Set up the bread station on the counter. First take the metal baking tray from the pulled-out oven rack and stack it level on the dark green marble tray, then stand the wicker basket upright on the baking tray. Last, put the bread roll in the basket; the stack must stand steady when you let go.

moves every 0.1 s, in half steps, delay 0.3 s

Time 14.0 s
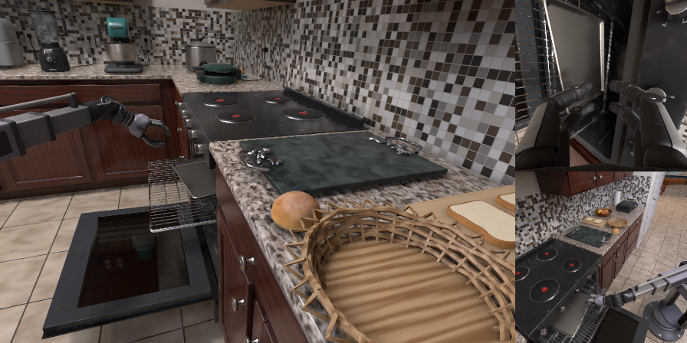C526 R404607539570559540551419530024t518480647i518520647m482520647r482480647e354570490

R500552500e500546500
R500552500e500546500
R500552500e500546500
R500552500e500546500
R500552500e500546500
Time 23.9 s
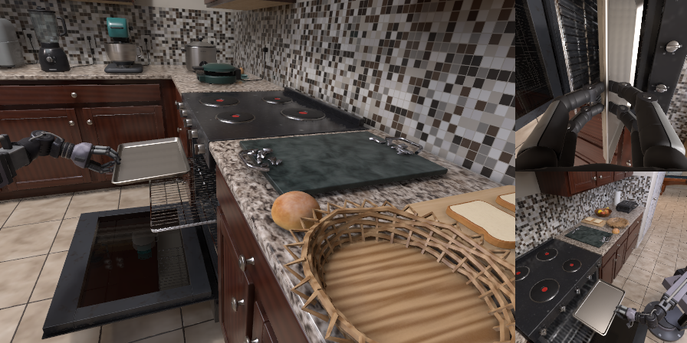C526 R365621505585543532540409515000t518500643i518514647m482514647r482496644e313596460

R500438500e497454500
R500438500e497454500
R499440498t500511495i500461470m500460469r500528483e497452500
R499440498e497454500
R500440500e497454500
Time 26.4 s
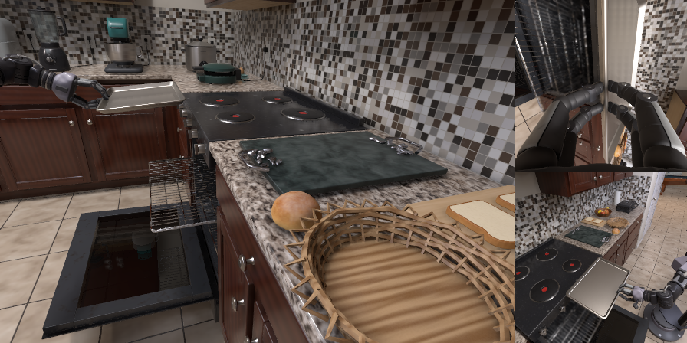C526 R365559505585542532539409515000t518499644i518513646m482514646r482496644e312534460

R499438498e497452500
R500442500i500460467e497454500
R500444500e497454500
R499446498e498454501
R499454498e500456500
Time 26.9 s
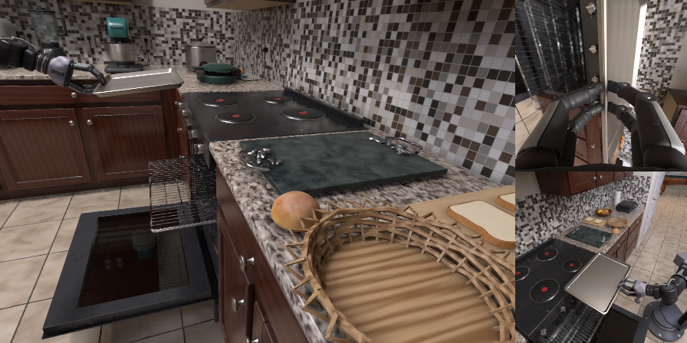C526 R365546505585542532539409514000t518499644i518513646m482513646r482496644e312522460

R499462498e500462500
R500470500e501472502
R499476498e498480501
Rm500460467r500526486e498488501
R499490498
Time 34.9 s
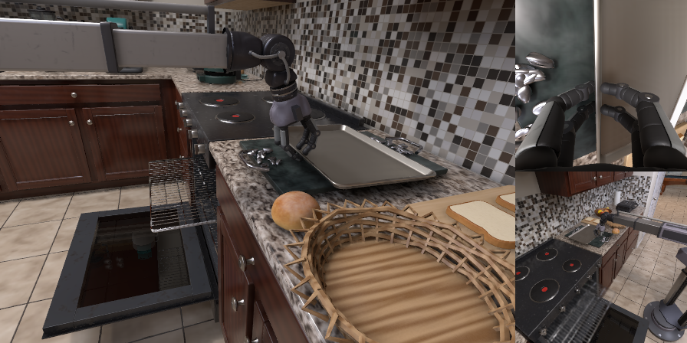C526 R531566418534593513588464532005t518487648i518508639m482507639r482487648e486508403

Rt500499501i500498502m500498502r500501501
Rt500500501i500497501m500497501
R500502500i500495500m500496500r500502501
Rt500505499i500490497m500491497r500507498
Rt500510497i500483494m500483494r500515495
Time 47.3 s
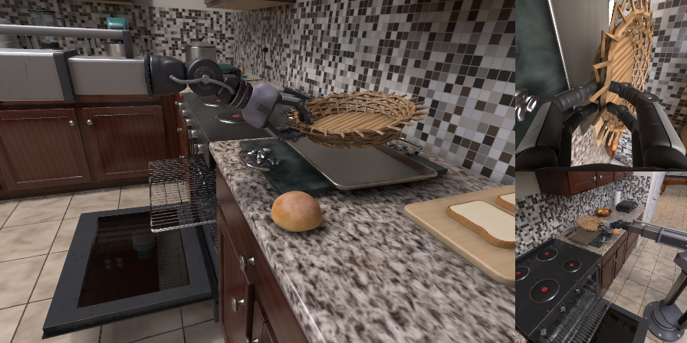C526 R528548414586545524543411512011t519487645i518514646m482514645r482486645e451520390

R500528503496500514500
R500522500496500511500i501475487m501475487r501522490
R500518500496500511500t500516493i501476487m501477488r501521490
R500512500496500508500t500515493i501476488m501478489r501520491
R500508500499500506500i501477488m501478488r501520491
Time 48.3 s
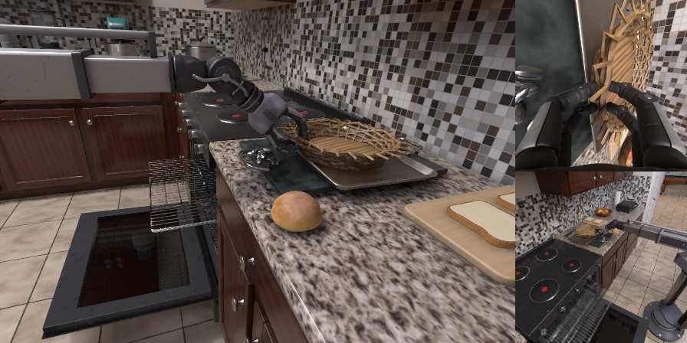C526 R529559420574563523560422518011t518487646i518514646m482513645r482486645e459520398

R500498500500500500500t500508497i501488495m501488495r501510496
R500496500t500500499i500499500m500499500r500501500
R497494500500500497500t500499500i500501500m500501500r500499500
R497492500502500496500t500499500i500501500m500501500r500499500
R500494500503500495500t500498500i500502500m500502500r500498500
R500494500t500498500m500502500r500498500
R500496500500500497500t500491500i500509500m500509500r500491500
Rt500488500i500510500m500511500r500488500
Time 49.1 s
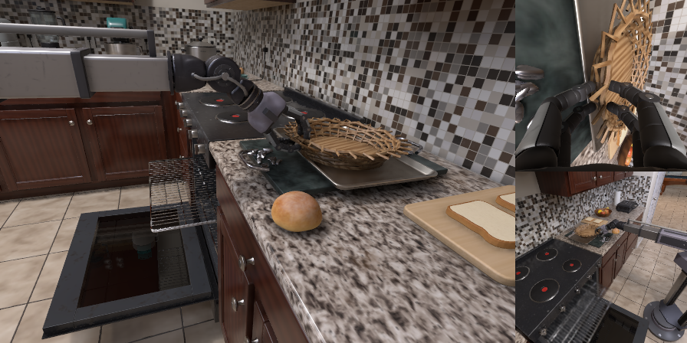C526 R529558420575562523559422518016t518484646i518516647m482516646r482484646e459520398

Rt500491500i500509500r500491500
hold
R496498498500500497500t500498500i500504500m500504500r500498500
R478486492504500492500t500493500i500508500m500508500r500493500
R455474483507500484500t500488500i500513500m500513500r500488500
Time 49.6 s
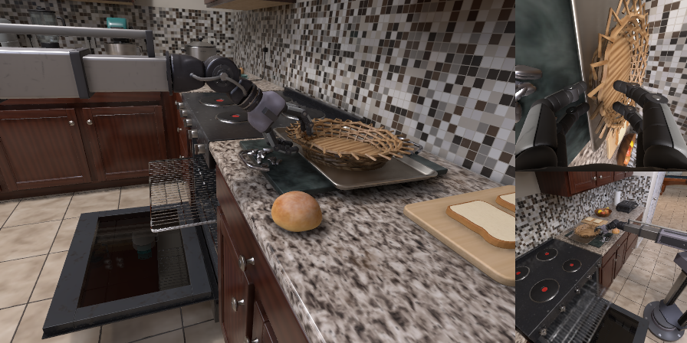C526 R529557420576561523558421517038t518472646i518526647m482526646r482473646e458520398

R428464463514504483500t500484500i500516500m500516500r500483500
R418464445523508486500t500483500i500518500m500518500r500482500
R438474432533514496500t500482500i500518500m500519500r500481500
R470488426541518505500t500485500i500516500m500516500r500484500
R493496425546520511500t500491500r500490500
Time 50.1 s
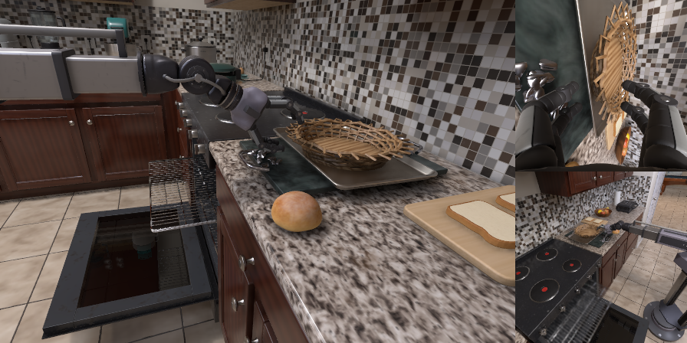C526 R518551415582551526551414510068t518457646i518542647m482541647r482458647e447520393

R500498428547520513500
R502500428547520516500
R502500428545520517500
R501498426545520517500
R501498426545520517500
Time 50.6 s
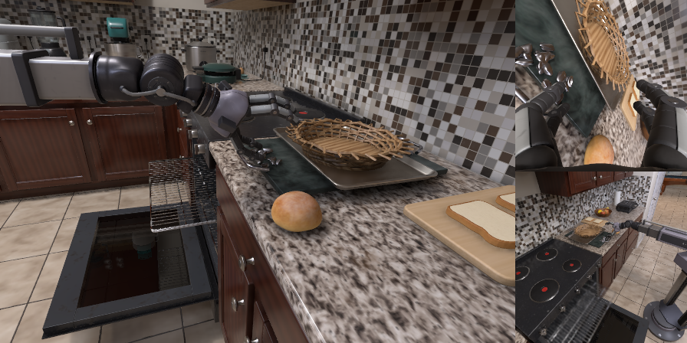C526 R512548396583546530554421470104t519440646i518560647m482560647r482440647e436520374

R501498426544520518500
R501498426545520520500
R501498426545520520500
R502498428544520518500
R501500426544520518500
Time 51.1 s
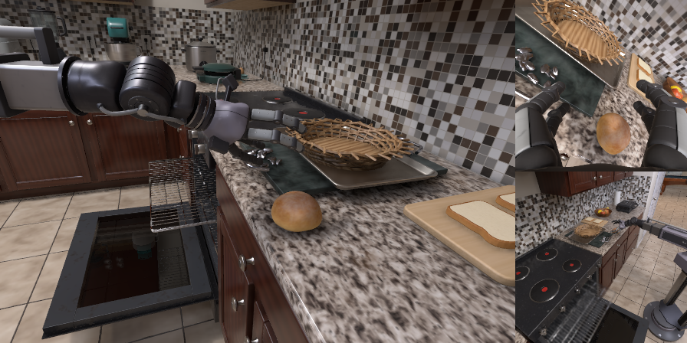C526 R512548377582546535556450434104t519440646i518560647m482560647r482440647e437520357

R501500432541518518500
R501500439537516516500
R501500455529512513500
R500500474
R501500492504502502500
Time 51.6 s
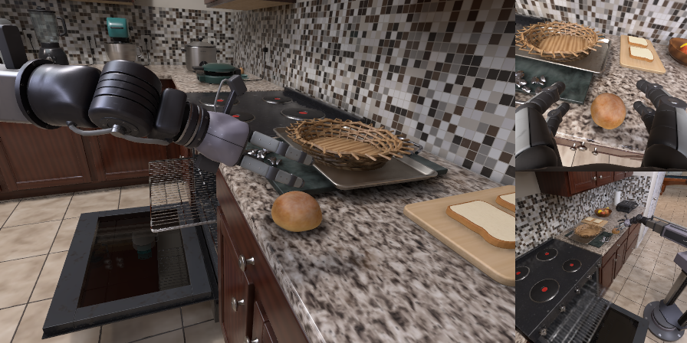C526 R512548359580545539548490413104t519440646i518560647m482560647r482440647e438520339

hold
hold
R500502500
R500512500e498512501
R500526500e498528501
R500538500e498538501
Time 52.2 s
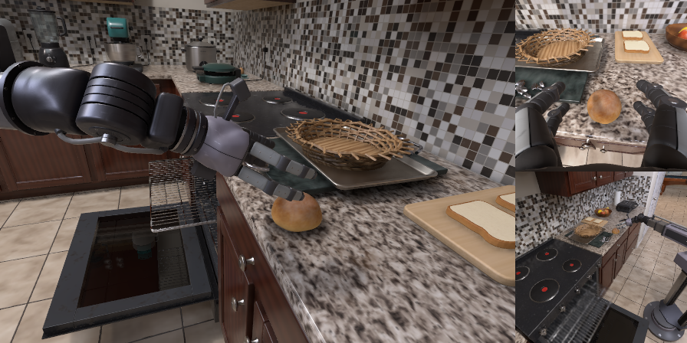C526 R513548354580545540545500411104t519440646i518560647m482560647r482440647e439520333

R500536500e500536500
R500524500e500524500
hold
hold
R501500502
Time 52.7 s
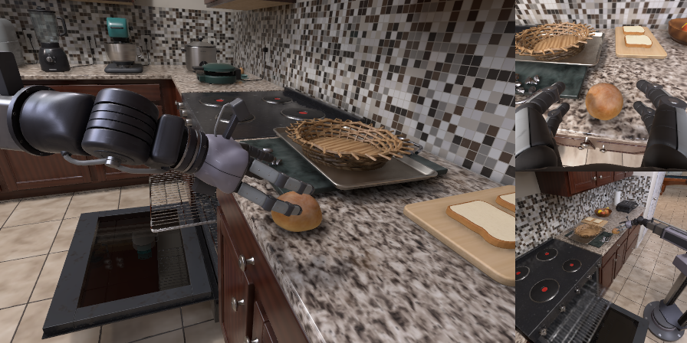C526 R513555354580545540545500411104t519440646i518560647m482560647r482440647e439526333

R508508504498498504500
R518516506496498508500
R530526509495496512500
R537532511492494515500
R536536512490494516500
R530534511490496516500
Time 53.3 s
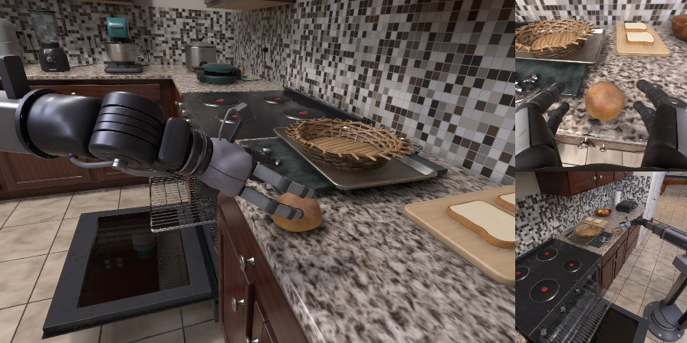C526 R514556355578548540545500411104t519440646i518560647m482560647r482440647e441527334

R519528507492498515500
R511520504493498514500
R504510502
R501504502
hold
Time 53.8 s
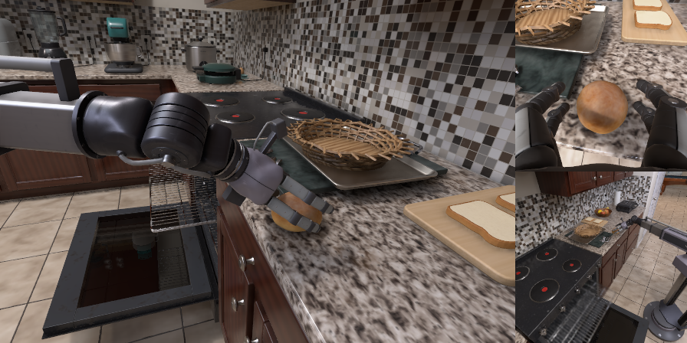C526 R522565357570561539549500413104t519440646i518560647m482560647r482440647e454528336

hold
Rt500509500i500496500m500495500r500505500
Rt500515500i500490500m500489500r500511500
Ri500489500m500488500r500512500
Rt500506500i500489500m500488500r500511500
Ri500491500m500495500r500505500
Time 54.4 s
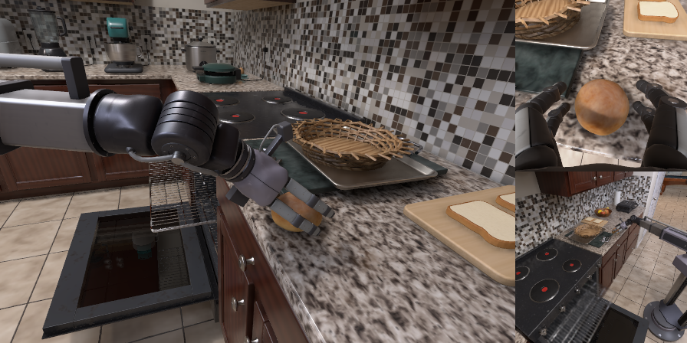C526 R522566358567564538549500413097t519445647i518558647m482557647r482443647e456527337

Rt500502500i500496500m500495500r500505500
Rt500497500i500499500m500498500r500501500
Rt500503500i500488499m500485499r500514499
Rt500499500i500498500m500498500r500502500
Rt500502500i500497500m500497500r500503500
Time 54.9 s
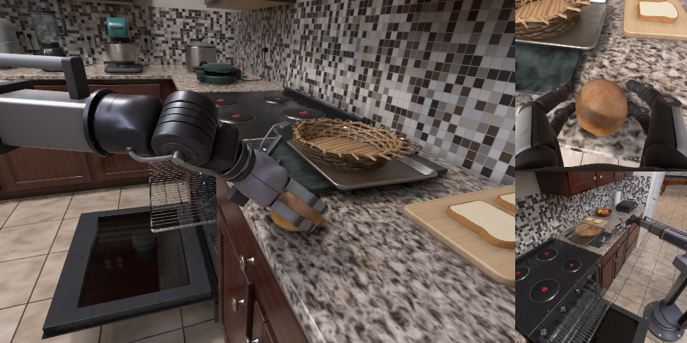C526 R522566358567564538549500413074t518455647i518545647m482546647r482454647e456527337

Rt500502500i500504500m500502500r500499500
hold
hold
hold
R500496500r500502500
R500484500m500498500e498484501
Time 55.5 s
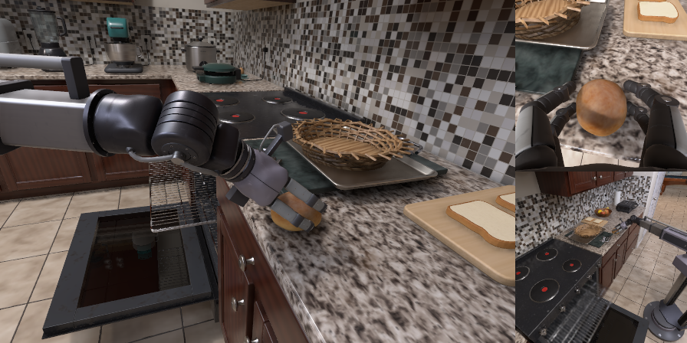C526 R522566358567564538549500413069t518457647i518542647m482544646r482456647e456527337

R500468500e498468501
R500456500r500503500e498458501
R500456500m500497500e500456500
R500470500e500470500
hold
hold
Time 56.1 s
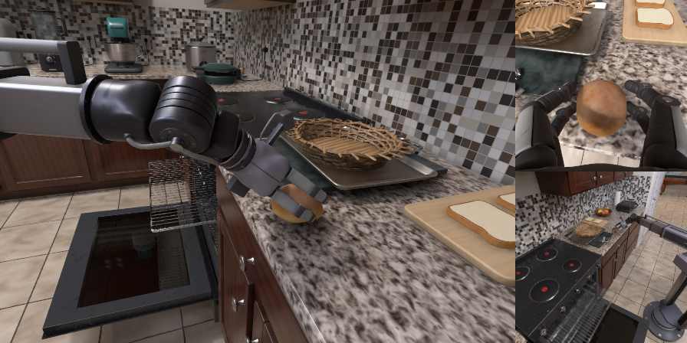C526 R522561358567563538549500413069t518457647i518542647m482544646r482456647e456522337

hold
Rr500503500
hold
R500496503502500499500
R504486507505500493500
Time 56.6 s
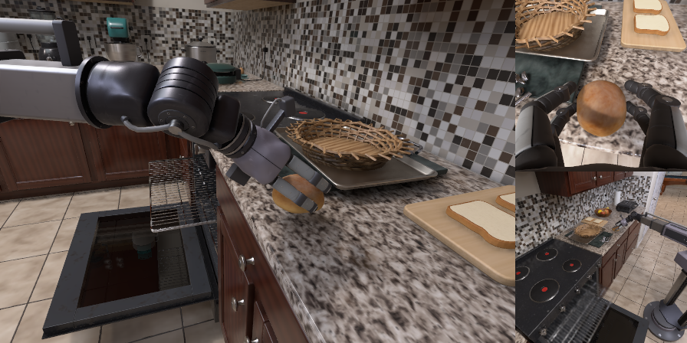C526 R522557358567563538549500413069t518457647i518542647m482543647r482457647e456518337

R507474515507500486500m500497501
R511462522510500481500
R513454525512500477500m500497500
R517448530515500474500
R520450540514502476500r500502499
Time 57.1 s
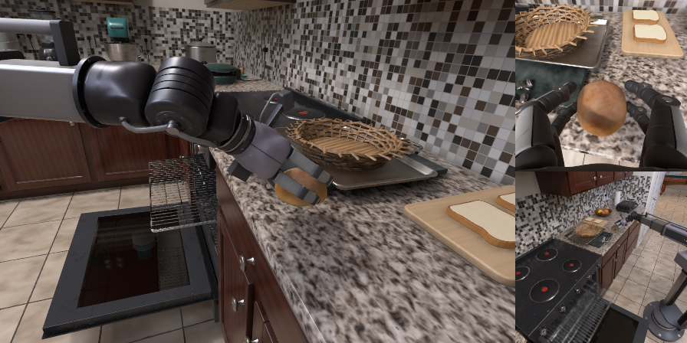C526 R524553360571558540549500413069t518457647i518542647m482543647r482457647e455518337

R531458560512502480500m500499500
R543470576507502486500
R550482588504502492500r500501500
R550490591502504496500
R548494590503504497500m500499499
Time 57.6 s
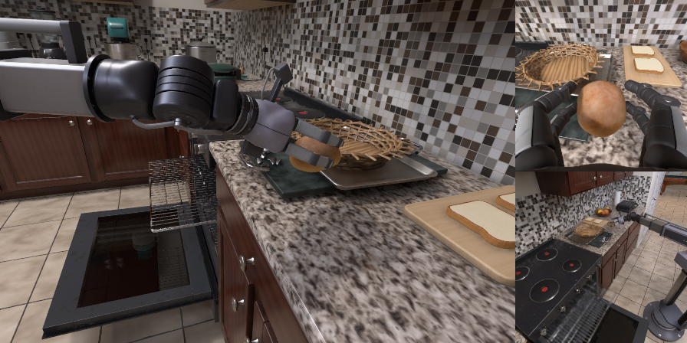C526 R530541371581538545548500413069t518457647i518542647m482542647r482458646e454518343

R548494590502504499500r500501500
R550496591
R550496591502502499500m500499500
R548496590502504499500
R548500590500504500500r500501501
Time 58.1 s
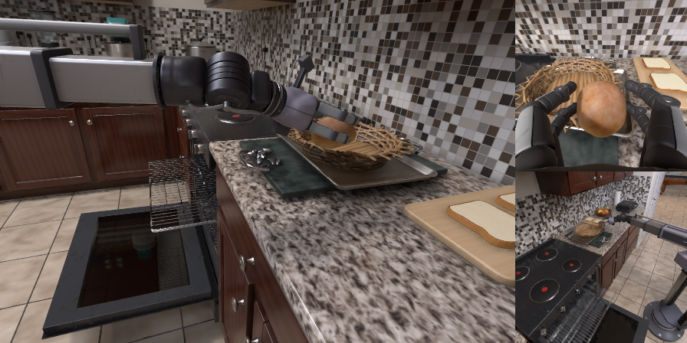C526 R543539395584535543545500411069t518457647i518542647m482542646r482457646e465518364

R548510590497502505500m500499500
R546524581495502512500
R538538567491502518500r500501500
R529546554488500523500
R521550537488500526500
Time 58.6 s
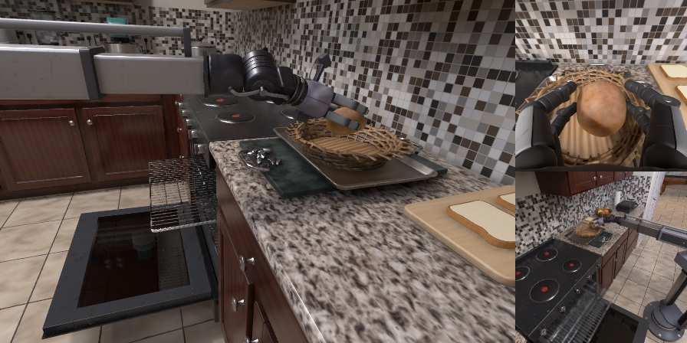C526 R556540418584537540543500410069t518457647i518542647m482543646r482457647e478518386

R516544526489500525500
R510538515491500520500
R506532508493500516500
R501524502493500514500r500502499
R500518503495500509500
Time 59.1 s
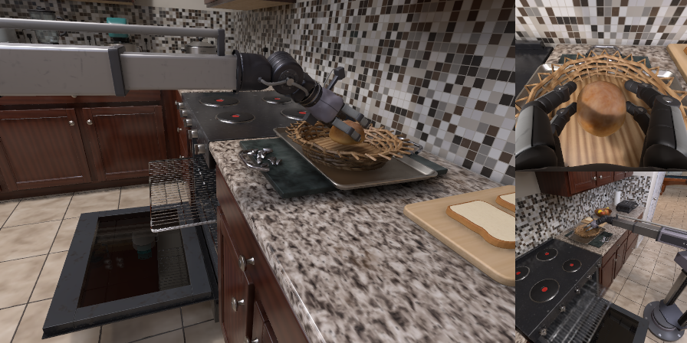C526 R562552429575556535543500410069t518457647i518542647m482543646r482457647e491518400

R500514500496500508500m500499501
R500510500
R500504500498500504500
hold
hold
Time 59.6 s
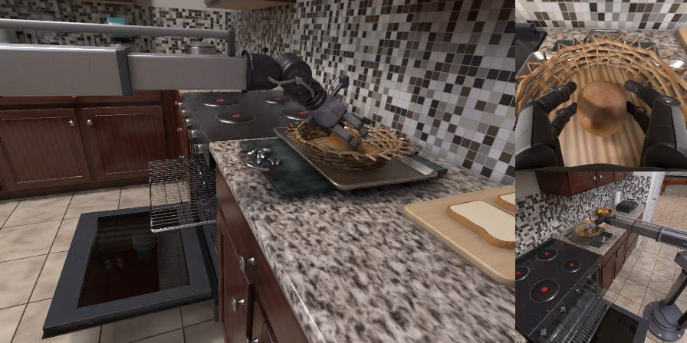C526 R562558430569564532542500409069t518457647i518542647m482543647r482457646e495518403

hold
Rt500495500i500505500m500503499r500496500
Rt500490500i500511500m500510499r500489500
Rt500486500i500515500m500517499r500482500
Rm500513500r500487500
Rm500506500r500494500
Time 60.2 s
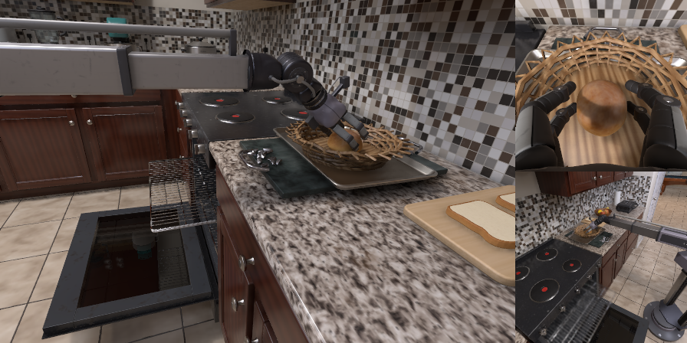C526 R562558430568565532542500409074t518454647i518545647m482545647r482455646e496518403

hold
Rm500499500r500501500
hold
hold
hold
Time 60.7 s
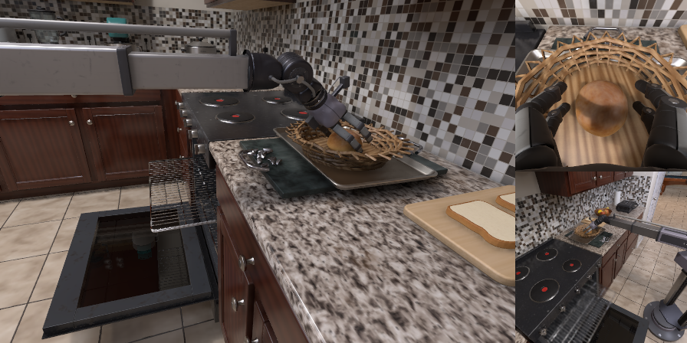C526 R562558430569565532542500409099t519442647i518558647m482559647r482441646e496518403

R499490498502500493500
R493478495507500486500
R486466493510500481500
R480456491512500477500
R463452484512500474500
R447454474511500475500
R429466465507500484500
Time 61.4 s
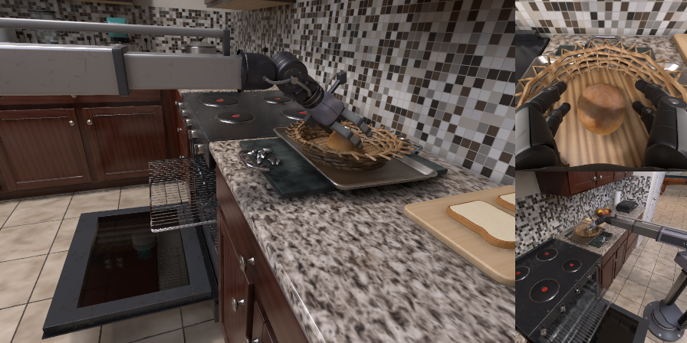C526 R561554429573559534542500409100t519442647i518558647m482558647r482442646e492518401

R416480461504500489500
R407488457502500493500
R406490456503500495500
R407492457
R406494456503500497500
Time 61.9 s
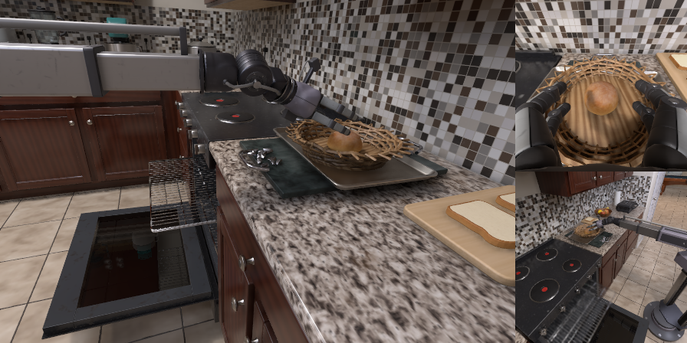C526 R547544422582543538542500409100t519442647i518558647m482558647r482442646e472518392

R406494456502500496500
R410494458
R424496464500500497500
R443496472
R472498485
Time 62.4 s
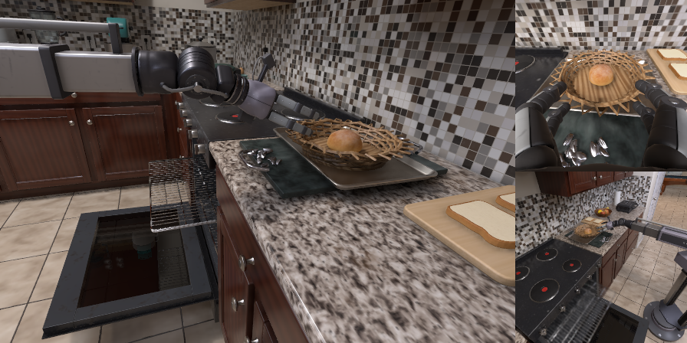C526 R523542411583539539542500409100t519442647i518558647m482558647r482442646e447518381

R491500495500500500500
hold
hold
hold
hold
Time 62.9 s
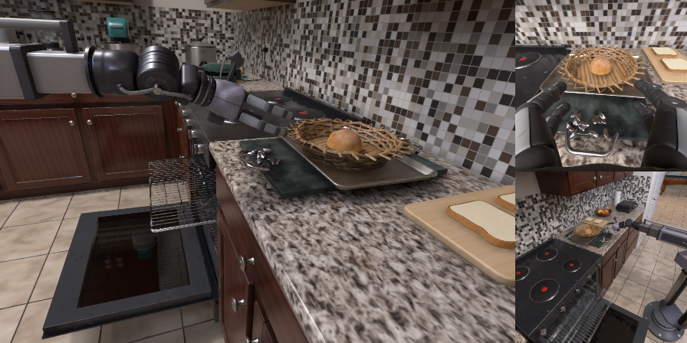C526 R510541405584537539543500409100t519442647i518558647m482558647r482442646e434518376

hold
hold
hold
hold
hold
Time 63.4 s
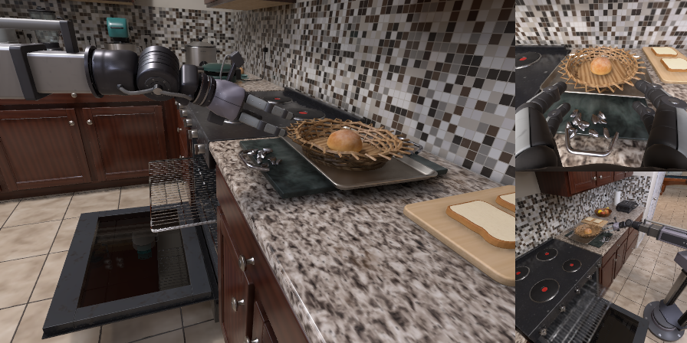C526 R510541405584537539543500409100t519442647i518558647m482558647r482442646e434518376

hold
hold
hold
hold
hold
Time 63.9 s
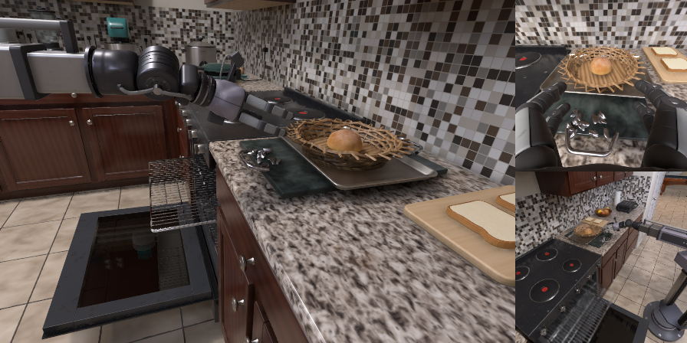C526 R510541405584537539543500409100t519442647i518558647m482558647r482442646e434518376

done
